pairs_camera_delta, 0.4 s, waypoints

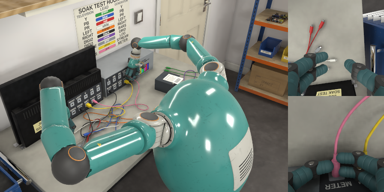R -73 -99 1716, -14 87 48, -59 32 -74, 4, tips 0 -12 129, 12 8 130, -12 11 131. L -308 150 1030, -7 75 66, -80 34 -48, 26, tips 0 22 146, 12 -21 147, -12 -21 147. Base. Camera 1785, 1 -82 -57

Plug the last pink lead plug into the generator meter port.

R: position x=+0 y=+0 z=-1 rotation rx=-1.0 ry=+0.7 rz=-1.4 grip=+9 thumb thumb_x=+0 thumb_y=-5 thumb_z=+1 index index_x=+0 index_y=+7 index_z=+0 middle middle_x=+0 middle_y=+5 middle_z=+0 | L: position x=-1 y=+0 z=+1 rotation rx=-0.1 ry=+0.0 rz=-0.1 grip=-1 thumb thumb_x=+0 thumb_y=+0 thumb_z=+0 index index_x=+0 index_y=+0 index_z=+0 middle middle_x=+0 middle_y=+0 middle_z=+0 | base forward=+0 left=+0 turn_left=+0.0
